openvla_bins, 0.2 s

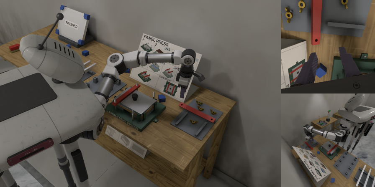R 228 -3 1383, -1 76 65, -34 60 -72, 42. Base. Camera 1029, -1 -76 -65

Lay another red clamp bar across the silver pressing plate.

163 145 134 128 155 153 98 128 128 128
